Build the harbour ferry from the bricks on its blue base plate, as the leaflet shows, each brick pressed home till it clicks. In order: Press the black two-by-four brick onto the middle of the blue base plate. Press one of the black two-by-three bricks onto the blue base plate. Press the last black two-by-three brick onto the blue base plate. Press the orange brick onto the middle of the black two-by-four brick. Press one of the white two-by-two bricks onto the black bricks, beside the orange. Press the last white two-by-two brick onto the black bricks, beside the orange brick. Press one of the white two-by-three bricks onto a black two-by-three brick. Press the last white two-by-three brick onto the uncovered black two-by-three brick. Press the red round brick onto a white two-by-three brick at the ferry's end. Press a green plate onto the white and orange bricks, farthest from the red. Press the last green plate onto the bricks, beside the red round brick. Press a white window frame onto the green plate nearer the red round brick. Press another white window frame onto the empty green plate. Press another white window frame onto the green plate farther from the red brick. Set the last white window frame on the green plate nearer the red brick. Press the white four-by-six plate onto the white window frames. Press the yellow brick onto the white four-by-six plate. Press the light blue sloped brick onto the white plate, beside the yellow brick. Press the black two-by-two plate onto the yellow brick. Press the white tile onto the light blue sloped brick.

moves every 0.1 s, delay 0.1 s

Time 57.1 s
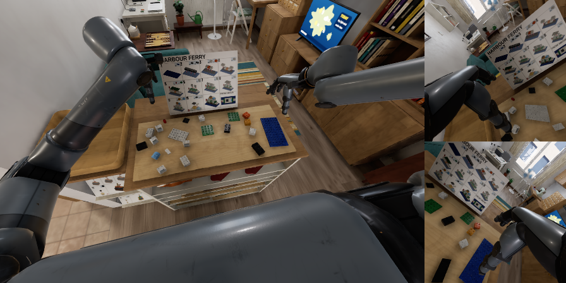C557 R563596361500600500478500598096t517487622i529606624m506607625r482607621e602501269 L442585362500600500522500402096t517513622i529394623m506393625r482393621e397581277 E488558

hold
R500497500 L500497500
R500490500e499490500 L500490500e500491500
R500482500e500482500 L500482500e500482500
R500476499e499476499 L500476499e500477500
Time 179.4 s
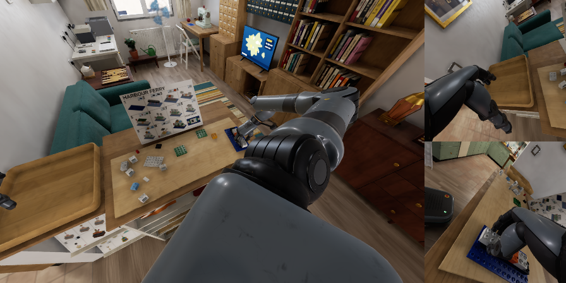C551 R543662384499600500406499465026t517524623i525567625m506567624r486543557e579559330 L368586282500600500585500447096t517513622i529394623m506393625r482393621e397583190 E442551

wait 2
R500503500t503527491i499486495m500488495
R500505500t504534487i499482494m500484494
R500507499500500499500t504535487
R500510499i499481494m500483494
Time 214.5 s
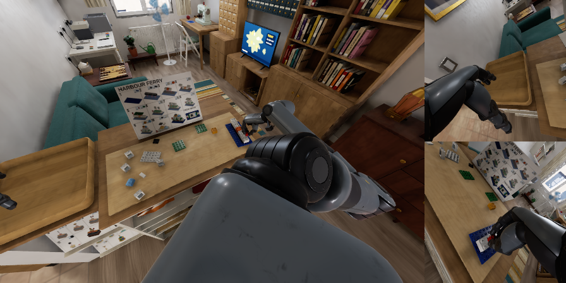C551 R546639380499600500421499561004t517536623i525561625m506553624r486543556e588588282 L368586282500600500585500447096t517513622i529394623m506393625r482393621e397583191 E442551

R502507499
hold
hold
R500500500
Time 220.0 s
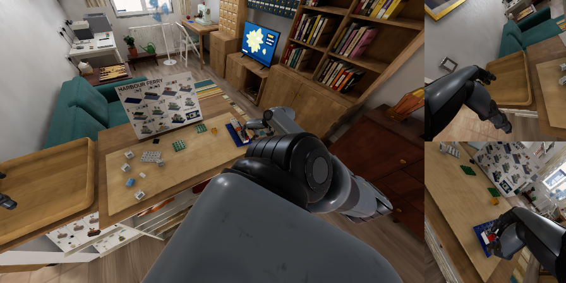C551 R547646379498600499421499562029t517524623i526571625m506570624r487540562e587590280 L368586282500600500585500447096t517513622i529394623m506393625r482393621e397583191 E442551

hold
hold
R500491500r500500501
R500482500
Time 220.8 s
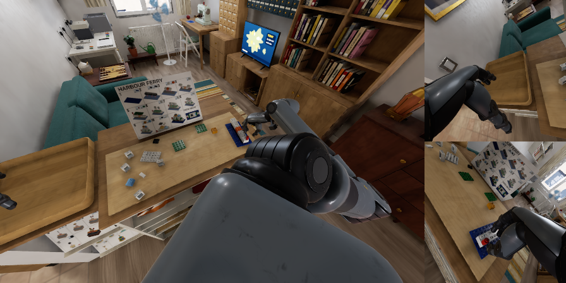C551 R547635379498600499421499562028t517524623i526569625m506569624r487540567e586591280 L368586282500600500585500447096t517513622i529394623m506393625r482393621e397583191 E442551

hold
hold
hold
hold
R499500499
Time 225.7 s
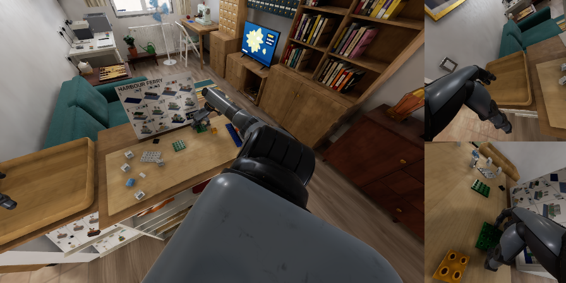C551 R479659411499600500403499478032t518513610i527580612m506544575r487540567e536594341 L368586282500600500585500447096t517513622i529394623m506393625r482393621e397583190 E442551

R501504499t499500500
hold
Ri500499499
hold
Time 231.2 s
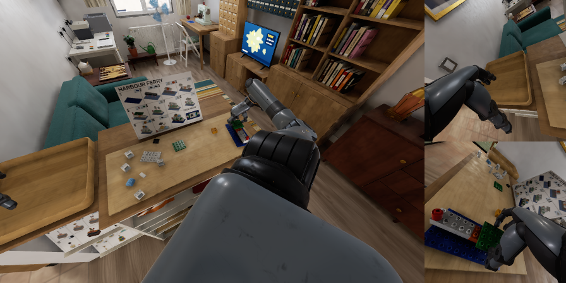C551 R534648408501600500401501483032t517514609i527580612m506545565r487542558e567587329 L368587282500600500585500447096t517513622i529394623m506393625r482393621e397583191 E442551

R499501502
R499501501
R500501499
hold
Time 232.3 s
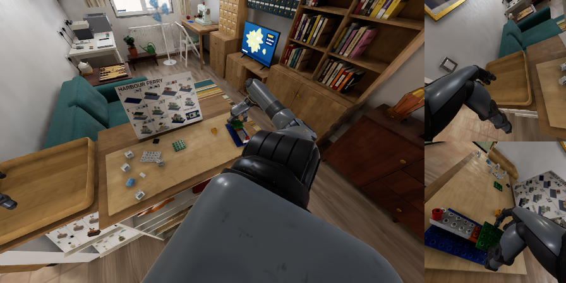C551 R534648408501600500401501483032t517514609i527580611m506545565r487542558e566587330 L368586282500600500585500447096t517513622i529394623m506393625r482393621e397583191 E442551

R500515500
R500517500500500499500
R501517500 L500500503
R501517500499500499500e499501500
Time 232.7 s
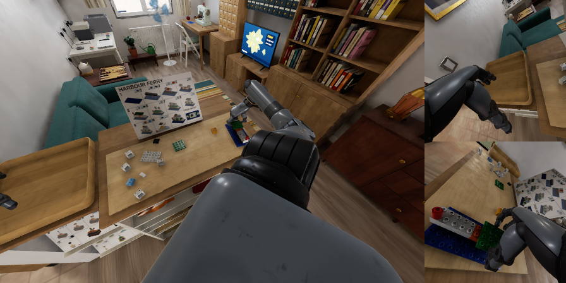C550 R534649409503600501402503483033t517513609i527581610m506545565r487542558e565588331 L368587282500600500585500447096t517513622i529394623m506393625r482393621e397583192 E442551

hold
hold
hold
hold
R501509500t501510499i499489499m500500501r500500501
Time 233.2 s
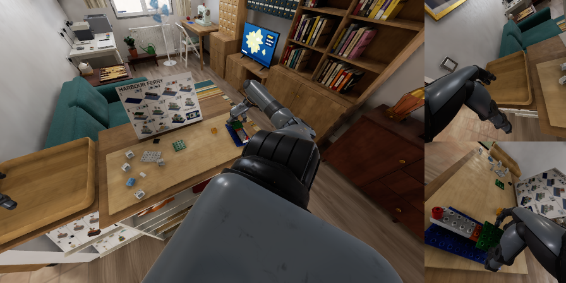C550 R534649410504600501402504483033t517513608i527581610m506545565r487542558e566587332 L368586282500600500585500447096t517513622i529394623m506393625r482393621e397583192 E442551

R501502500t501511499
R501501500t501504500i500496500r500500501
Rt500499500i500501500m500500499r500500499
Rt500498501i500502501m500500499r500500499
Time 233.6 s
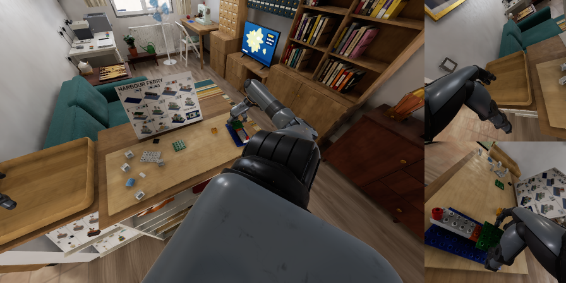C551 R534649408504600500402504483032t517514609i527581610m506545566r487542559e567586330 L368586282500600500585500447096t517513622i529394623m506393625r482393621e397583190 E442551

Rt500497502i500503503 L500500500
R501502500t500497503i500503504
Rt500497503
Rt500496504 L501500501
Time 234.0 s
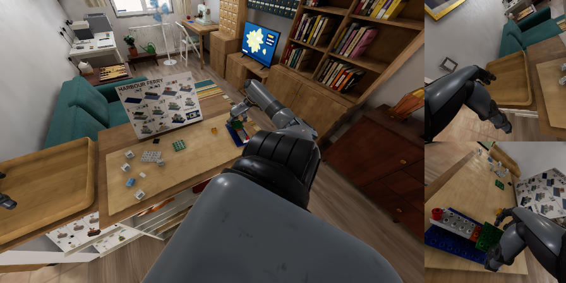C551 R534649408504600500402504483035t517513610i527584614m506545565r487542558e567586330 L368586282500600500585500447096t517513622i529394623m506393625r482393621e397583191 E442551

R502503500t500493505i500502502
R502501500t500492505i500502503
R502500500t500491505
R502498501t500493504m500500501r500500501
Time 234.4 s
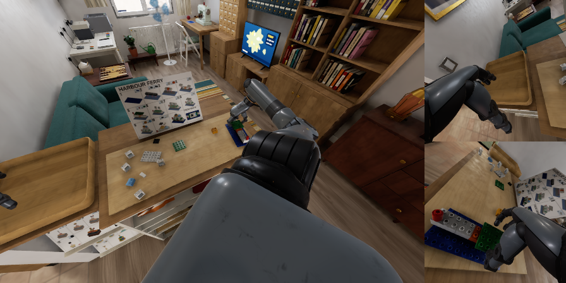C551 R534648408505600500402505483041t517508615i527586616m506545565r487542558e567586330 L368586282500600500585500447096t517513622i529394623m506393625r482393621e397583191 E442551

R500492501t500500501i500499501m500499505r500499504
R498490500t500503499m500500506r500499505 L499500498
R498490499m500500506r500499505
Rt500502499i500499500m500500505r500499504
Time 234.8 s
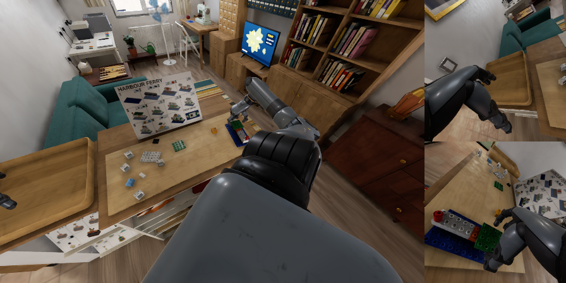C551 R534645408504600500402504483042t517506617i527586618m506544570r487541562e568585329 L368586282500600500585500447096t517513622i529394623m506393625r482393621e397583191 E442551

Rt500501500r500499503
Rm500500503r500500502
R500500500i500499500
R500498499t500503496i500497496m500500501r500500501
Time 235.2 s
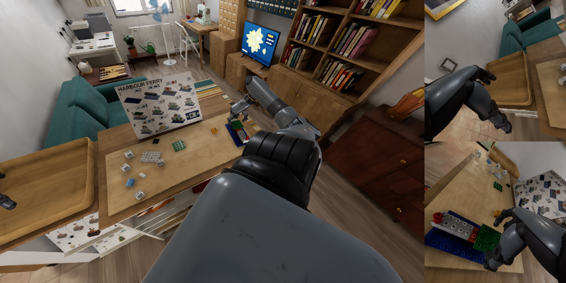C551 R534645408504600500402504483040t517508616i527585618m506544574r487540566e568585329 L368586282500600500585500447096t517513622i529394623m506393625r482393621e397583190 E442551

R498491499500501500500t500504499i500496500
R494486497500503500500t500512499i499488498m500500498r500500499
R481489492500510501500t500503498i500498499m500499500r500500501
R466496487500517501500t500508498i499492497m500500498r500500499
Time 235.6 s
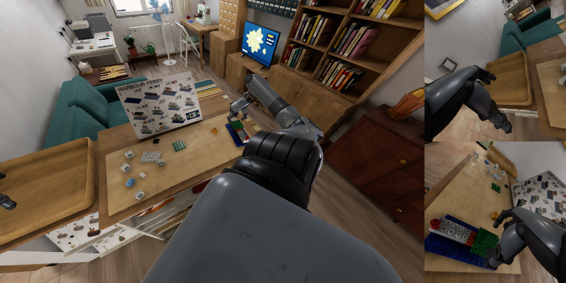C551 R532641407504600500401504487029t517515615i527577616m506544574r487540566e569585328 L368586282500600500585500447096t517513622i529394623m506393625r482393621e397583190 E442551

R457501484500521500500t501513497i499488496m500500497r500500497
R453503482500523501500t500497500i500503500m500500501r500500501
R451506482500523501500t500501499i500500499m500499500r500500499
R450507484501524501500t500495495i501505496m500500503r500500502
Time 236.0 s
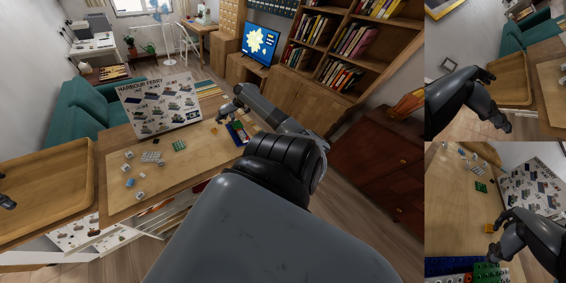C551 R513641400503600499402503518021t518521613i526572614m506544573r487540565e573590320 L368586282500600500585500447096t517513622i529394623m506393625r482393621e397583191 E442551

R450507487501524502500t500494498i501506498r500500501
R450507488501524502500
R450507487501523501500
R449507484501523501500
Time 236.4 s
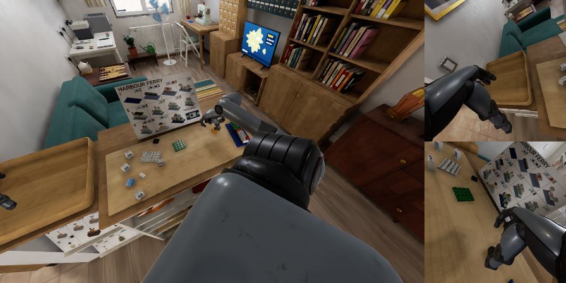C551 R492644394502600499414502551031t517514610i527579612m506544575r487540567e570597315 L368586282500600500585500447096t517513622i529394623m506393625r482393621e397583190 E442551

R450507482501523501500t500499500
R452506480501523501500
R453507478501524501500
R455507476501524501500
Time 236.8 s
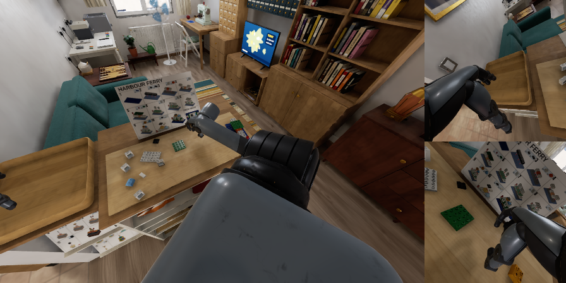C551 R471647386500600500436500577032t517513610i527580612m506544575r487540567e558608312 L368586282500600500585500447096t517513622i529394623m506393625r482393621e397583190 E442551

R459506477501521500500
R465505481501518500500
R473504487501514500500
R482503492500509500500
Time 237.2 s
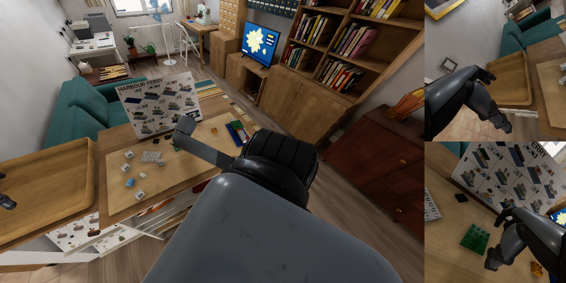C551 R454650377499600501461499592032t517513610i527580612m506544575r487540567e541618307 L368586282500600500585500447096t517513622i529394623m506393625r482393621e397583191 E442551

R491502496500505500500
hold
hold
hold
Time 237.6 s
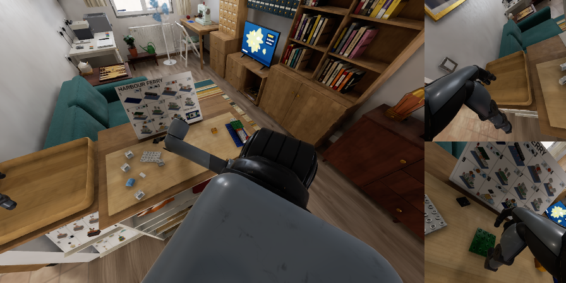C551 R451650376499600501468499595032t517513610i527580612m506544575r487540567e535620305 L368586282500600500585500447096t517513622i529394623m506393625r482393621e397583190 E442551

hold
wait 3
R499506500
R499512499500499500500
R499517499
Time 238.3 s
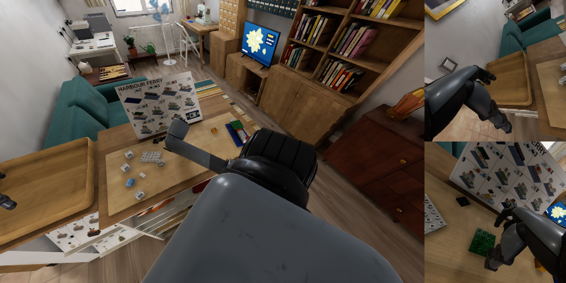C551 R451651376499600501467499595032t517513610i527580612m506544575r487540567e535620305 L368586282500600500585500447096t517513622i529394623m506393625r482393621e397583190 E442551

R499518499
R499515499499500500500
R500511500
R500508500500500500500
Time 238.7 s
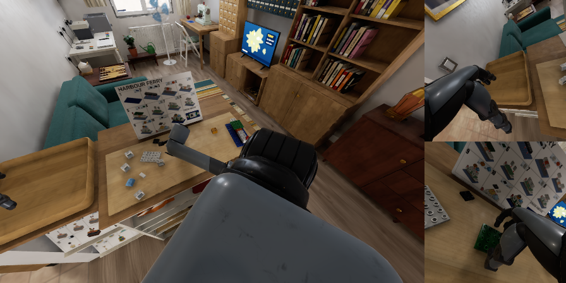C551 R450658375499600501467499594032t517513610i527580612m506544575r487540567e535620304 L368586282500600500585500447096t517513622i529394623m506393625r482393621e397583190 E442551

R500506500
hold
hold
R500503500t500499501
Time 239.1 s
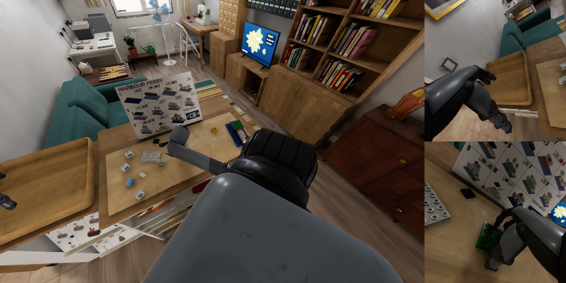C551 R450660376499600501466499594032t517513610i527581612m506544575r487540567e535620304 L368586282500600500585500447096t517513622i529394623m506393625r482393621e397583191 E442551

hold
hold
Rt500502498i500497497
Rt500505498i499495497 L500500501
Ri500499500
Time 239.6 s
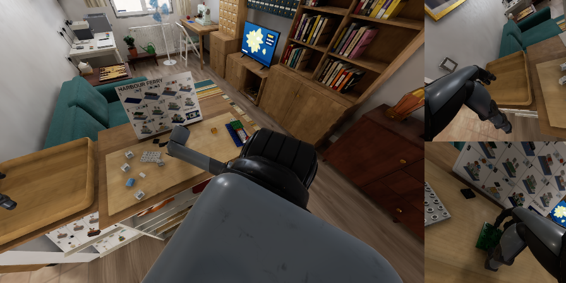C551 R450660376499600500467499594032t517513610i527581611m506544575r487540567e535620304 L368586282500600500585500447096t517513622i529394623m506393625r482393621e397583191 E442551

Rt500501500i500498500
Rt501503500i500496500m500500497r500500498
Rr500500497
Rt501504499i500495498m500500497
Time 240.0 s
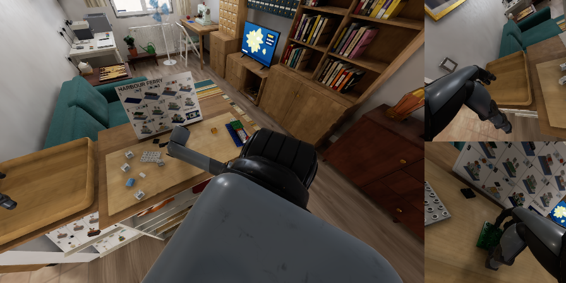C551 R450660376499600501467499594029t517515608i527579610m506544574r487540566e535620304 L368586282500600500585500447096t517513622i529394623m506393625r482393621e397583191 E442551

Rm500500497r500500497
Rm500500497r500500497
Rm500500497
Rm500500497r500500497
hold
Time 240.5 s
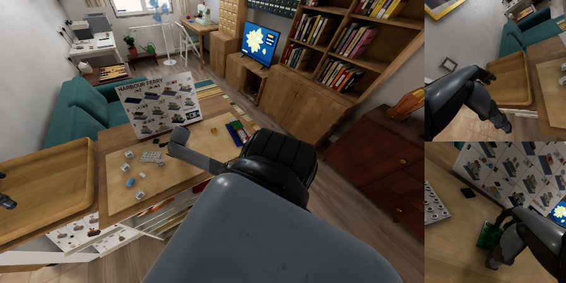C551 R450660375499600501467499594029t517515608i527579609m506544569r487540561e535620304 L368586282500600500585500447096t517513622i529394623m506393625r482393621e397583191 E442551

R500497500m500500497r500501498
R500492500
R504485501500498500500
R510482502500495500500r500501499
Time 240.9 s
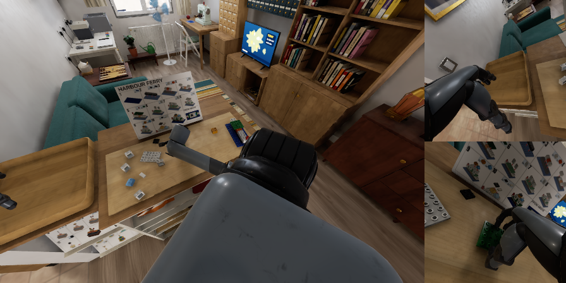C551 R451658375499600500466499594029t517515608i527578609m506544566r487541559e535620304 L368586282500600500585500447096t517513622i529394623m506393625r482393621e397583190 E442551

R525484505500489500500
R539488508500483500500
R547490512500479500500
R549490516500477500500
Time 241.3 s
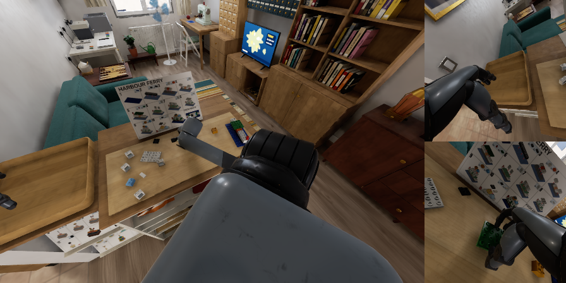C551 R463652378500600500449499586029t517515608i527578609m506544566r487542558e546617305 L368586282500600500585500447096t517513622i529394623m506393625r482393621e397583191 E442551

R547489519500477500500
R546489520500477500500
R547490519500477500500
R549490517500478500500
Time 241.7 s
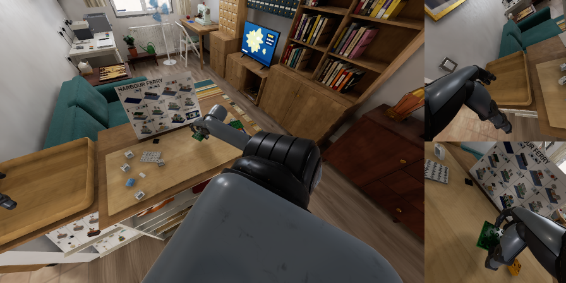C551 R483648386500600501423499564029t517515608i527578609m506544566r487542558e566604310 L368586282500600500585500447096t517513622i529394623m506393625r482393621e397583190 E442551

R550490514499479500500
R550490512499479500500
R550490509499479500500
R550491507499478500500
